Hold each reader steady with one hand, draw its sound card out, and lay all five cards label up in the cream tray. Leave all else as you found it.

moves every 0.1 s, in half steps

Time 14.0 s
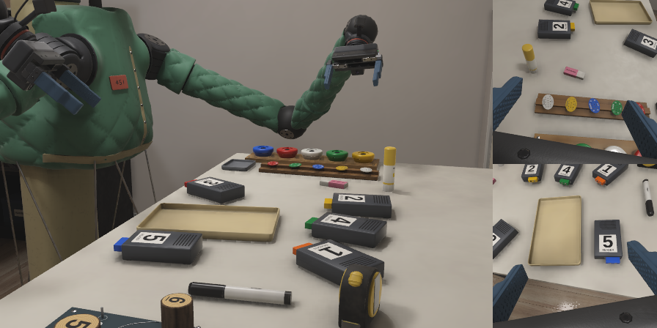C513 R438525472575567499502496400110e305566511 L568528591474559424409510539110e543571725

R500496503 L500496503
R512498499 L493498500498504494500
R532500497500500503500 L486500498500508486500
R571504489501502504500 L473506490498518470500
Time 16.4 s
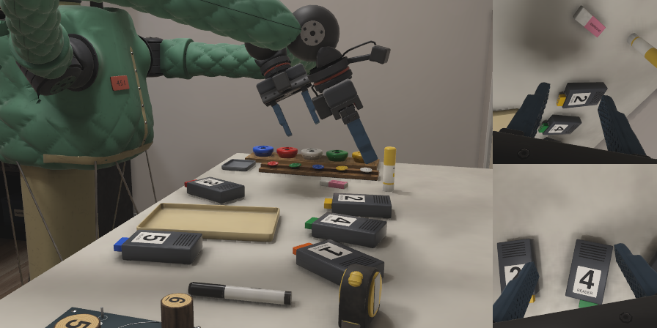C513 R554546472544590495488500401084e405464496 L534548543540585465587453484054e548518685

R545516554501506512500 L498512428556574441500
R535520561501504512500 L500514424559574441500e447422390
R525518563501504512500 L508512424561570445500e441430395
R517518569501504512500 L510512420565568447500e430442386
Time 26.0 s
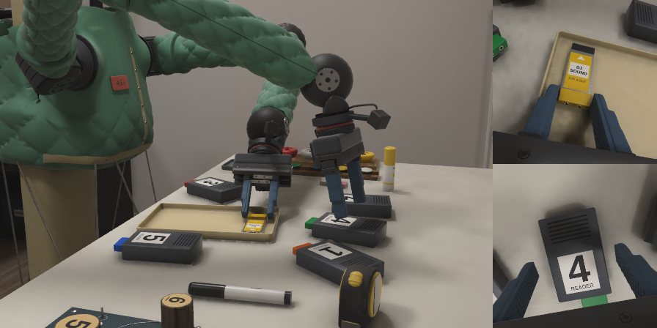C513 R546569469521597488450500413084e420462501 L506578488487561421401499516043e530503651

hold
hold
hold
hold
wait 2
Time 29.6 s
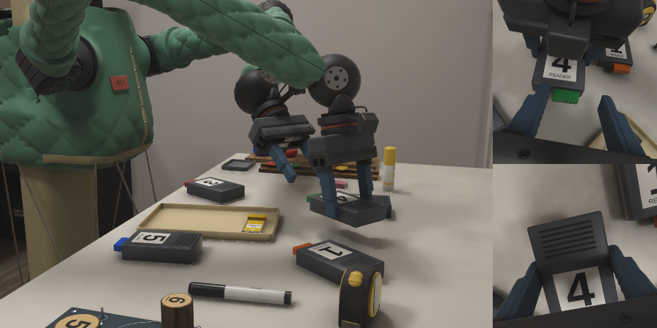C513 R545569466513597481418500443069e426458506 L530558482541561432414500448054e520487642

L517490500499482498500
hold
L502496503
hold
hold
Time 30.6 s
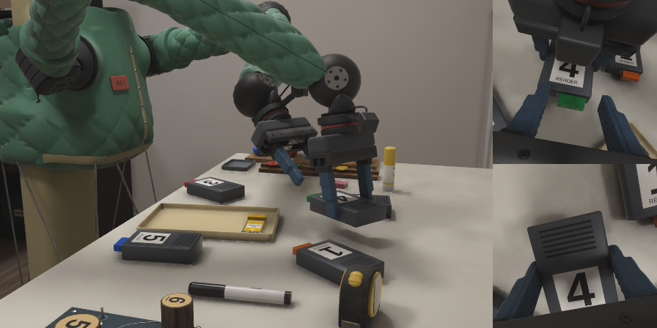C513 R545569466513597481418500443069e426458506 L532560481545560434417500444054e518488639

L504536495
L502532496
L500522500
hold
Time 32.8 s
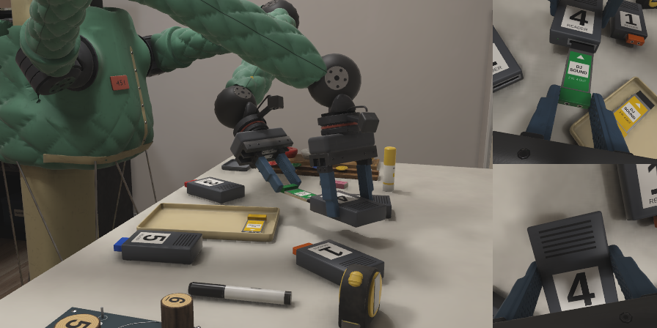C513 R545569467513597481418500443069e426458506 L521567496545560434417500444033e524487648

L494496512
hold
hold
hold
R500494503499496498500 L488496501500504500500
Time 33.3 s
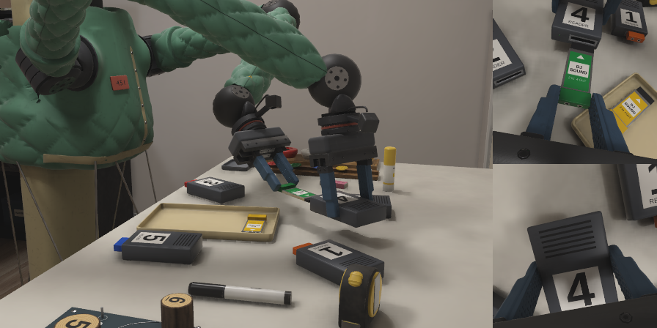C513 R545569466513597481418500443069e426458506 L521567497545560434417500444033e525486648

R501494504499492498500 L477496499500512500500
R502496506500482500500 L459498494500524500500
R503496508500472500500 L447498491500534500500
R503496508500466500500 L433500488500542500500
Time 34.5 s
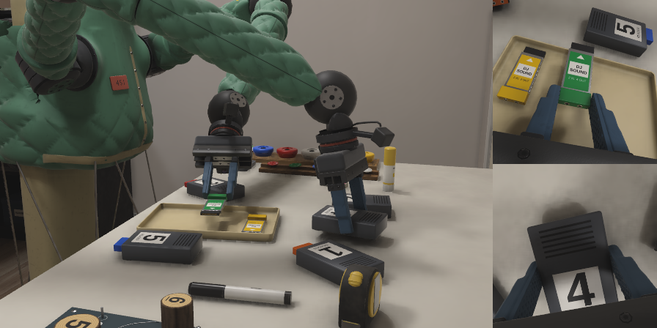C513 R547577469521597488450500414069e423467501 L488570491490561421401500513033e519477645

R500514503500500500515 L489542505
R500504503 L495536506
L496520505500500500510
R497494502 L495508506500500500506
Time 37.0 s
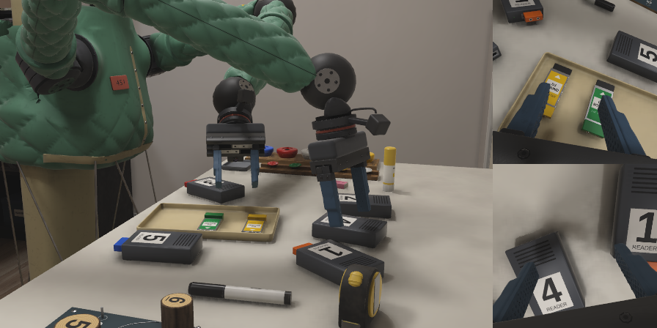C513 R542569454517597486435500424084e420466500 L500563487505562422400500493054e522482646

R458498388502540503500 L588480475504454502500
R465492402501536502500 L586478479504454502500
R470492426500528503500 L585476482504456499500
R480492458498516501500 L573478485504462499500
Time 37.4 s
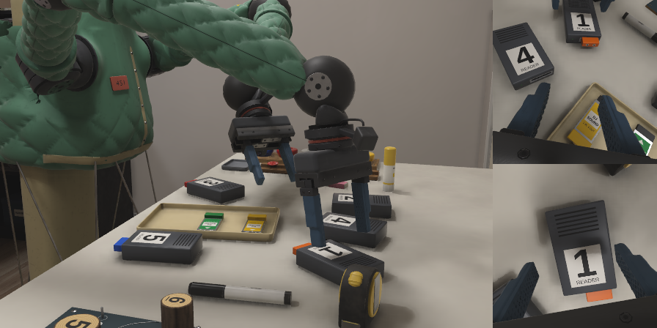C513 R535569435512598484420500440084e420470498 L517559482527565429407500464054e518482642

R492492481498508501500 L554484489502470499500
L537488494500480500500e478520469
R500496503 L514494500500490500500
hold
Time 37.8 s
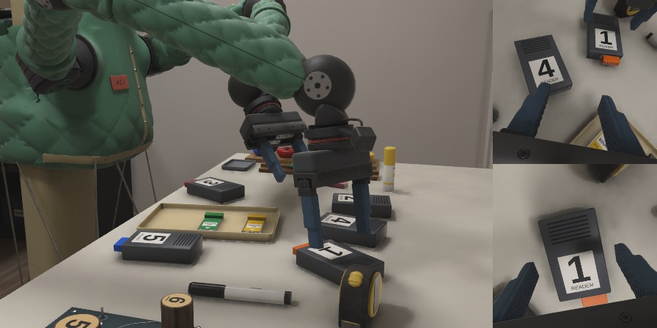C513 R535569433512598483418500442084e421470498 L524558480536566434412499452054e515482638

hold
L500496503
R498496504
R498504501
R499514498e524542496
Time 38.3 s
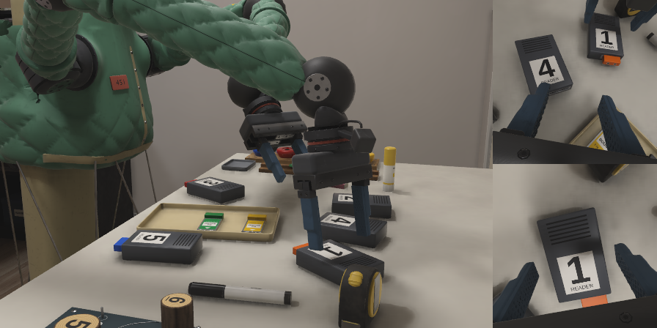C513 R535570433512598483418500442084e421470498 L524558480536566434412500452054e514482638

R502532499
R502544496
R503538498
R502524499
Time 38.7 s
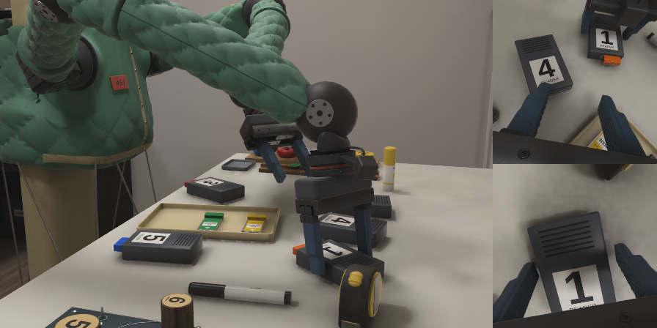C513 R536579432512598483418500442084e423476497 L524558480536566434412500452054e514482638

R500506503 L498496504
hold
hold
R498496501500500500474
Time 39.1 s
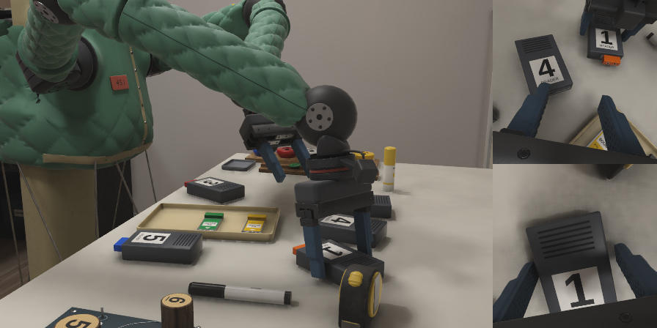C513 R536579432512598483418500442084e424476497 L524558480536566434412500452054e514482638

hold
hold
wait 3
R498488504
R498478504
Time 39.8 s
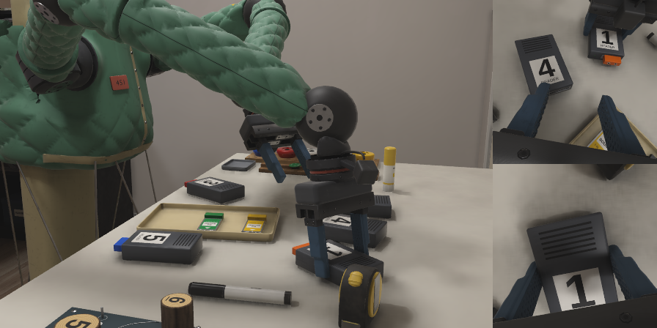C513 R536579432512598483418500442069e424476497 L524558480536566434412500452054e514482638

R499462506
R500450510
R499448530500502500500
R498460553500506500500
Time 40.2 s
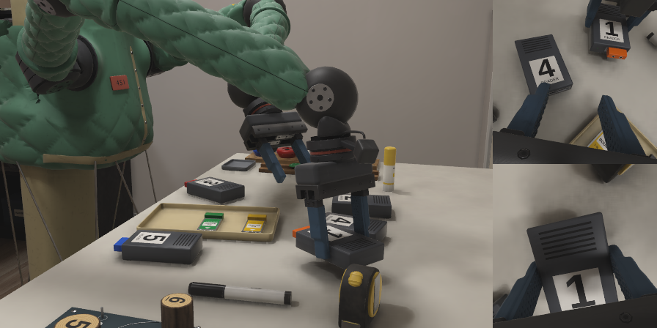C513 R536572434512598483418500443069e422472498 L524558480536566434412500452054e514482638

R500474583500510500500e505480511
R501488602500512500500
R500494608500512500500
R498494599501510502500
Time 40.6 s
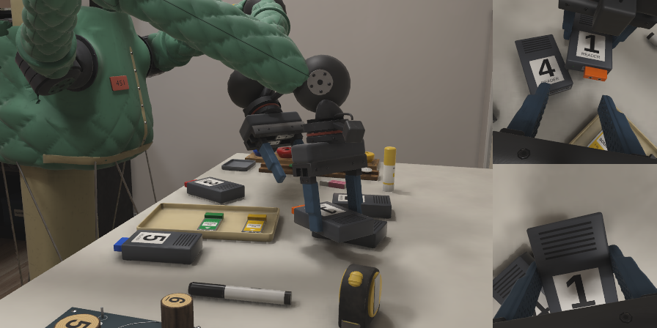C513 R536569452511598482414500449069e420462502 L524558480536566434412500452054e514482638

R498494577501508502500
R497494548
R498496521500502500500
R499496508
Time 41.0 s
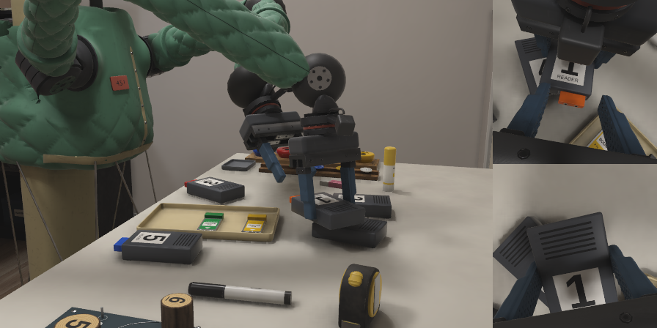C513 R536569463510598482412500452069e420457504 L524558480536566434412500452054e514482638

hold
hold
L500502503e501536487
L500512500e505552489
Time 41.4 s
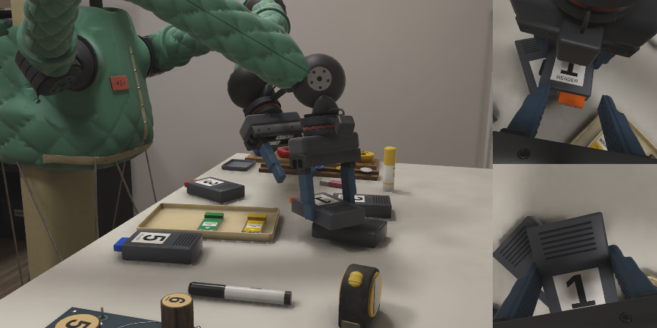C513 R536569463510598482412500452069e420456504 L524558480536566434412500452054e515483638

L502530496e507574485
R500496503 L504538495500502500500
L502534496
L500522497
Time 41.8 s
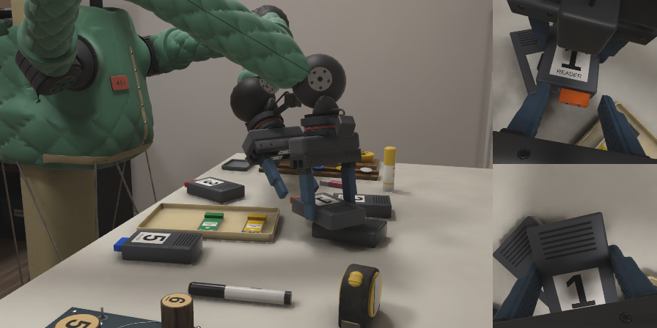C513 R536570463510598482412500452069e421456504 L525566479535566434412500453054e516491637

L498506501499500498500
L500498503
hold
L500496503500500500468
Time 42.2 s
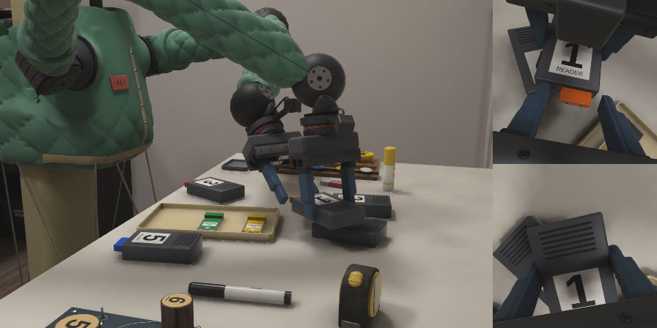C513 R536569464510598482412500452069e420456505 L525567478536566433412500453054e516493637

hold
hold
hold
hold
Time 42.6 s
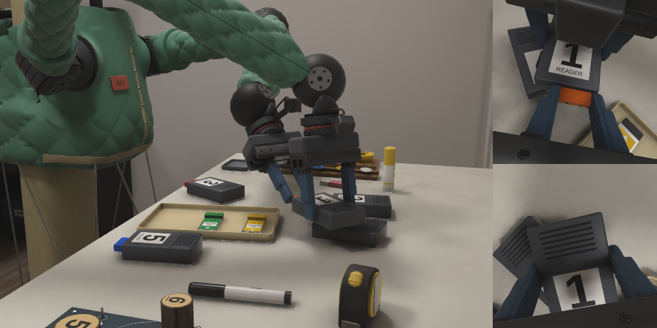C513 R536569463510598482412500452069e421456505 L525567478536566433412500453033e516492636

L498496504
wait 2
L494496509
L490496517
L483496531
L475496544
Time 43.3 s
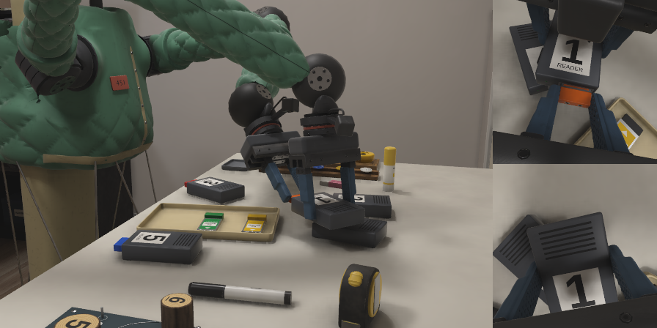C513 R536570464509598482412500453069e420456505 L524567481536565433412500453033e518491638

L469496556
L465496561
L465496561
L469496553
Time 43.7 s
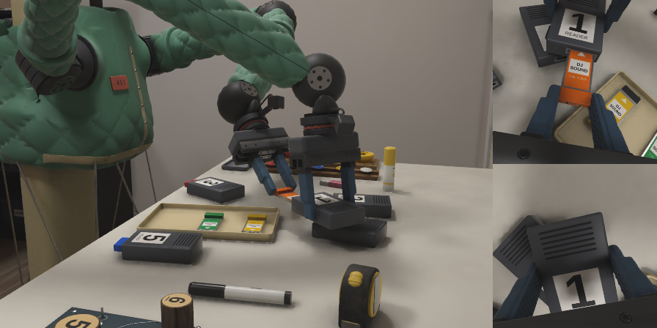C513 R536569464509598482412500452069e420456504 L518567491536565433412500453033e523487645

L479498537
L486498525e502502503
hold
hold
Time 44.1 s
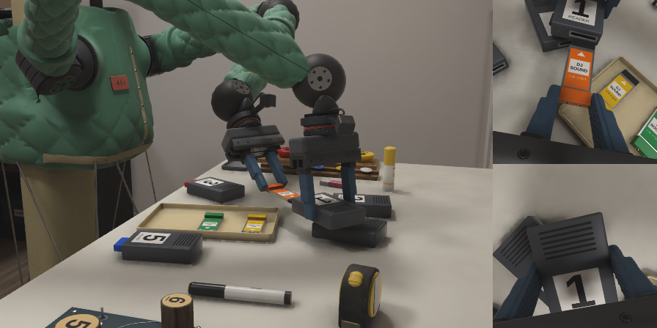C513 R536569463510598482412500452069e421457504 L515567497536566433412500453033e524484649

hold
hold
hold
L500496503
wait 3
R499494488500498500500 L494496502500504500500
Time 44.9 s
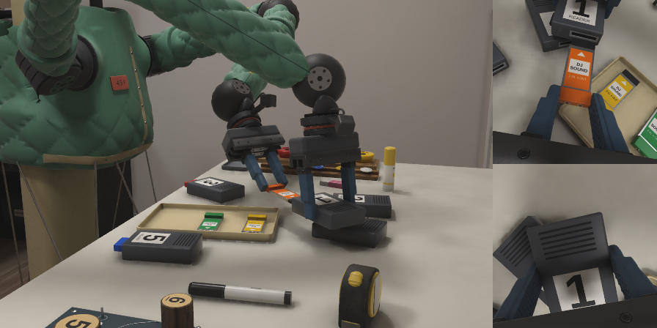C513 R536569463510598482412500452069e421457504 L515567497536566434412500453033e524484648

R498494470500496500500 L488496501500510500500
R497496436500494500500e511556478 L480498499500520500500
R497498412500490500500 L472498498500530500500
R497498392500488500500 L464500498500538500500
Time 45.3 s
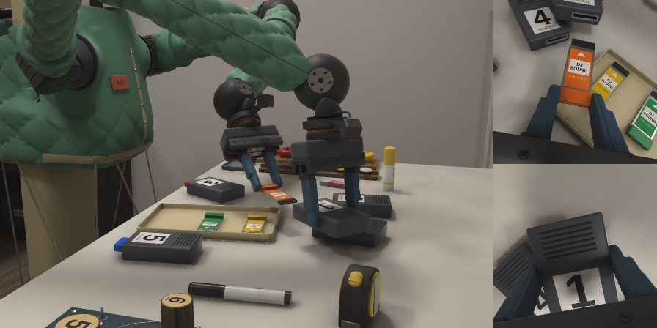C513 R536569451510598483414500448069e420463501 L511567496527566430406501465033e525484650

R498500396499488498500 L460500499498542501500
R498508413499490498500 L460498502498544501500
R498520445499494498500 L460498502500542500500
R498528477 L460500502500540500500
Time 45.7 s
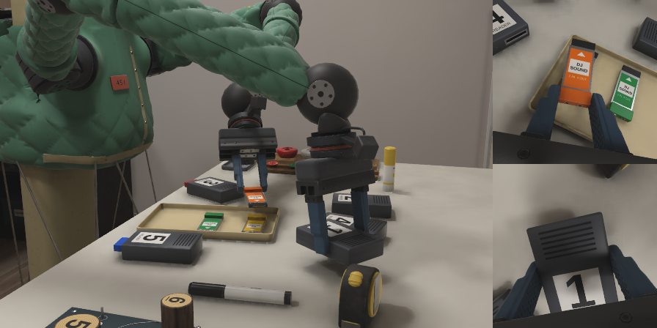C513 R536573433512598484418500443069e422473498 L504568495505566425400500494033e526483652

R498532494 L462506502500536500500
R498526501 L472514502498528501500e506544491
R500516503500500500515 L482526503498518501500e511564492
L491534504e510566490
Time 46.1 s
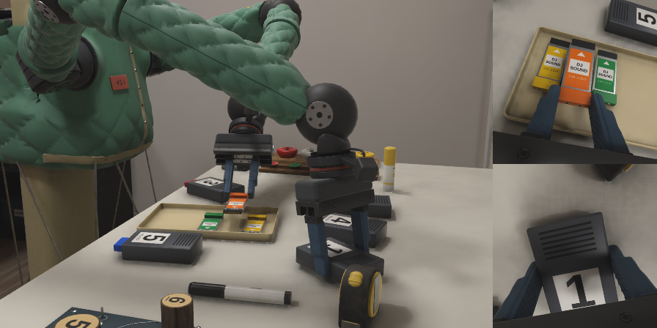C513 R536579432512598484418500442069e424476498 L498571495489566425401500514033e527485651

L493536505500502500500e504554488
R498494504 L496528505e501544487
L498516504500500500510e500536490
L498506504500500500506e501534492
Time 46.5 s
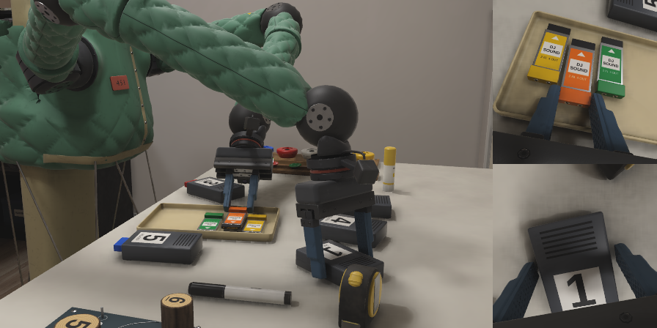C513 R536579432512598484418500442084e424476498 L498578495488566425401500515033e527489650

hold
hold
hold
hold
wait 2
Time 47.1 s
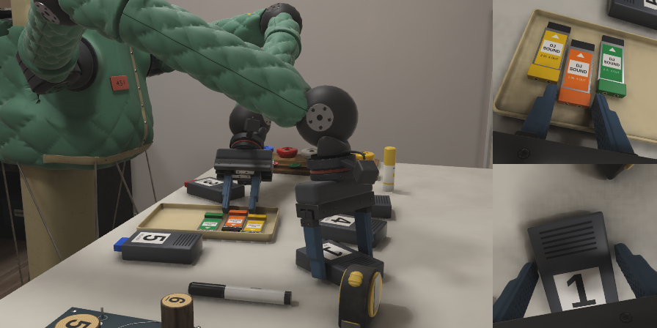C513 R536579432512598484418500442084e424477498 L498578495488566426401500515039e527489650

R500488503 L496488505
R498476504 L496476505
R496460505 L494460509499498498500
R494448509 L491450516499494498500
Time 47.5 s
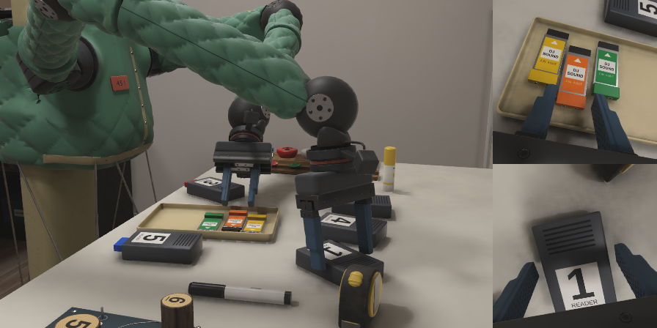C513 R536575432512598484418500442084e423475498 L497573496489566425401500515039e527487651

R489452522497498500500 L483458529499486498500e500480507
R480466538e488492496 L478472538500480500500e513506515
R473478558500498500500 L470486551498472501515e526534523
R461488581500496500500 L466492563497464500500e530550525
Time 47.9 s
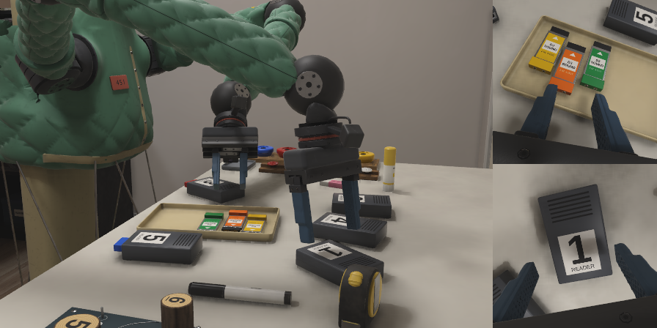C513 R531569441512598483419500441084e416468498 L493568504501565424400500499039e530484656

R451494600500494500500 L458496573496458498500
R443494613500494500500 L453494579496456498500
R443494613500494500500 L453494579496456498500
R443496613500494500500 L455496578496456498500
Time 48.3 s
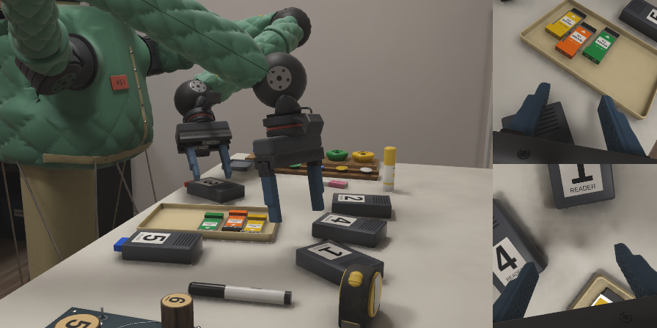C513 R521569463514598483422500438084e403457498 L484567519525562426405501468054e535491661

R442496616500494500500 L454500581497456500500
R442498616500494500500e467476506 L454500584499456498500
R442496616500496500500e471476508 L455500583499456498500
R443496613500496500500e477478509 L460500575499460498500
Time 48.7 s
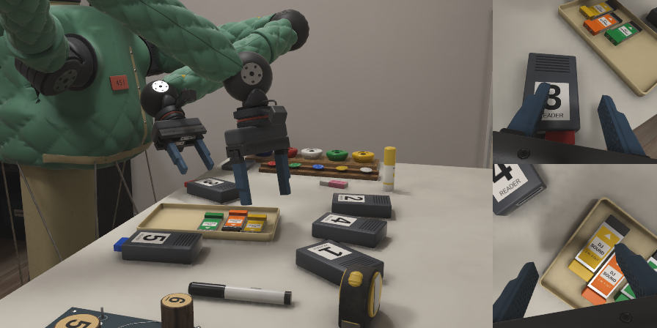C513 R509569486515597482424500435084e394449501 L476567536547561436419500441054e533493658

R444496615500494500500 L464500564499466498500
R443498618500494500500 L474500547500474497500
R444496612500494500500 L484500526502486499500
R442496616500494500500 L492500513502494499500
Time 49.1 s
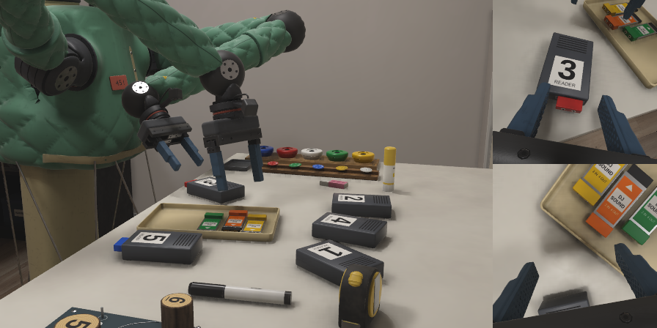C513 R498569510517597483427500432084e388441505 L471567544556560443429500430054e530494653

R444498612e488496501
R449498604500496500500e483522483
R457498584501496502500e489522484
R471496557501496502500e504508495
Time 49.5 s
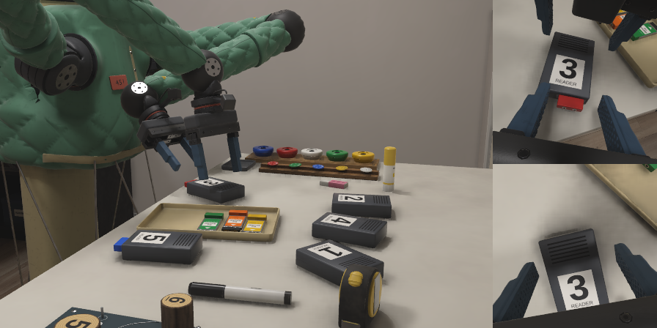C513 R489569529517597483429500430084e383440505 L471568544557560443429500429054e530494653

R485496535e510502500
Re510506498
R497498507500500500500
hold
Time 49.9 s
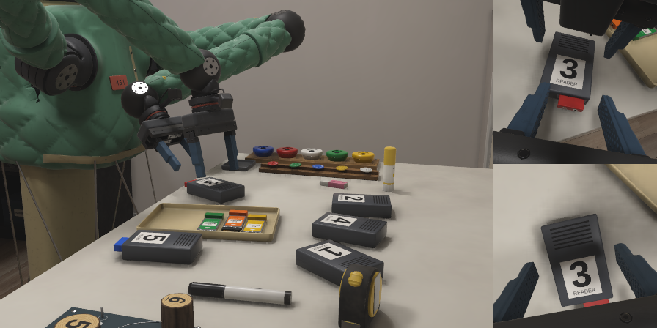C513 R488569532517597483429500429084e383439505 L471567544557560443429500429054e530494653

hold
R498496501
hold
R500504503 L500504500
R500516503 L502514499
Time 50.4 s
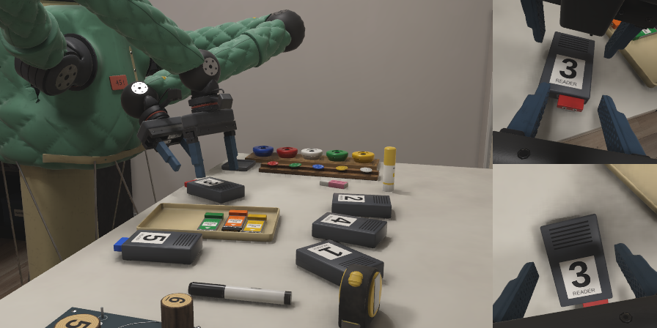C513 R487569532517597483429500429084e384440505 L471568544557560443429500429054e530494653

R498532501 L503528498
R498544501 L505538497
R497540502 L505534497
R498528501 L504524499
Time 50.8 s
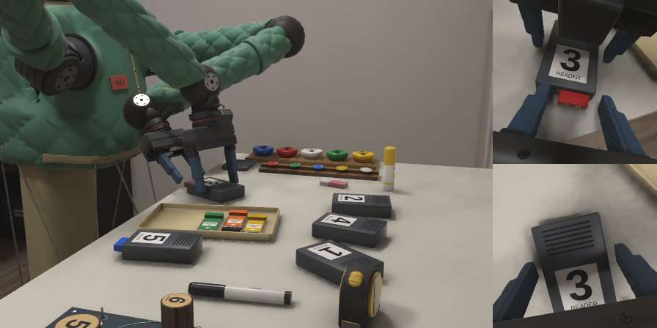C513 R487577531517597483429500429084e388443504 L473575543557560444429500429054e530498652

R498510504 L501508502
R498502504
hold
R498498501500500500474 L498496501500500500468
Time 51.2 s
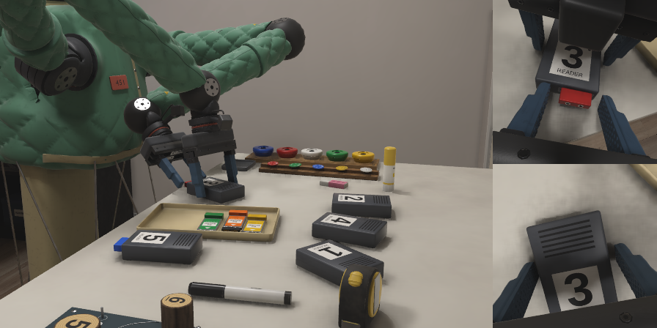C513 R487579532517597483429500429084e389444503 L473577543557560443429500429054e530499652

hold
hold
R500496503
hold
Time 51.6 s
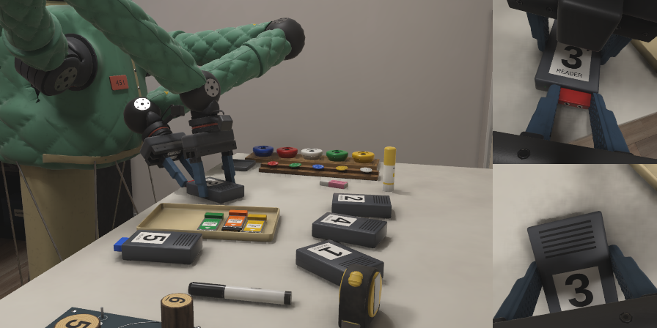C513 R487579532517597483429500429069e390444503 L473577542557560443429500429033e530499651

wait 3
L493498507
L488498514
L477498526
L465496537
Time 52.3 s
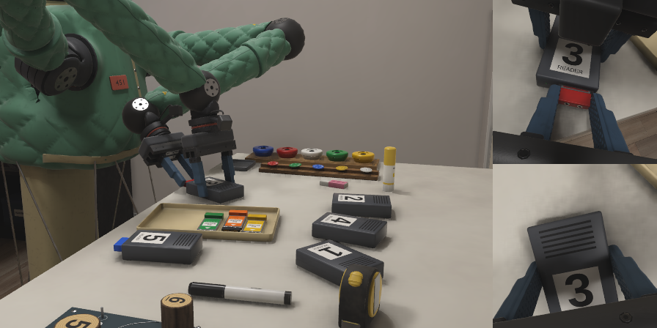C513 R487579532517597483429500430069e389444503 L471577544557559443429500430033e530499651

L455496547
L448498551
L451498549
R500496500499498498515 L457498543501500502500
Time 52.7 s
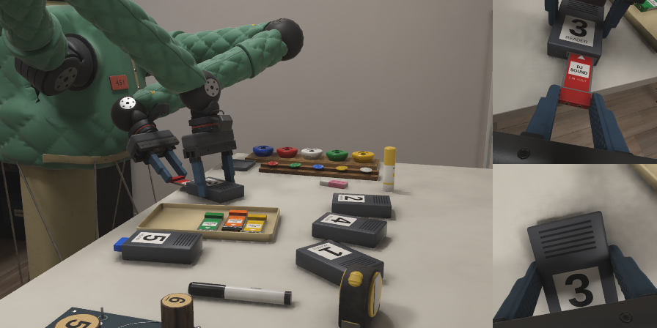C513 R487579532517597483429500429069e390444503 L462577553557560443429500429033e528500649

L472496530
L481496518
L491498509
L496498505
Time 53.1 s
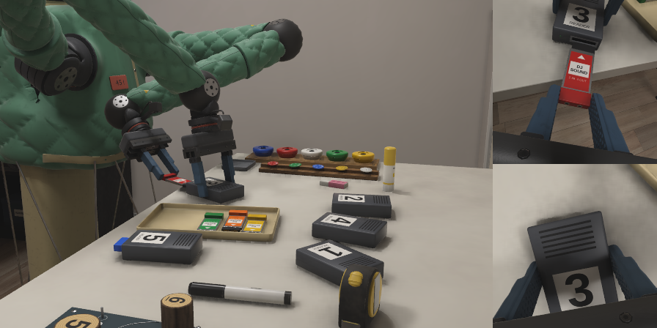C513 R487579531517597483430500429079e389444503 L458577557557560444429500429033e528500649

hold
hold
R500496503
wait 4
R498498501
hold
R500498503
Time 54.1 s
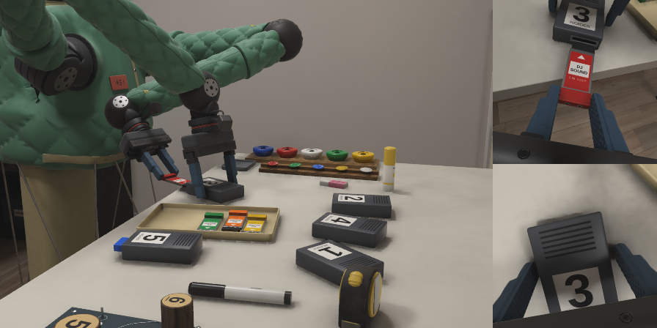C513 R487579531517597483430500429084e389444503 L458577557557560444429500429033e528500649

hold
hold
R498486501 L498490501
R498474501 L498480501
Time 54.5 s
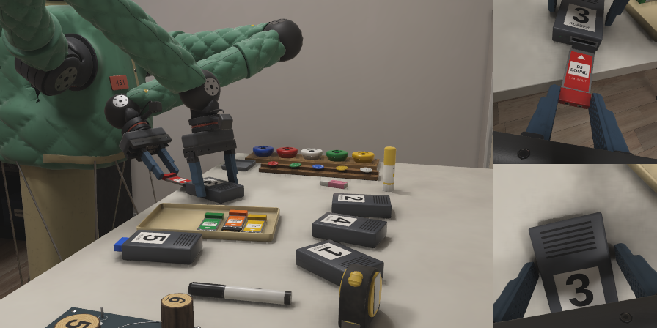C513 R487578531517597483430500429084e389444503 L458576557556560444429500429033e528500649

R498458497 L498466497500502500500
R498448490500498500500 L501458487500506500500
R491454462500492500500 L506460464500516500500
R485470433501484502500 L510470441500526500500
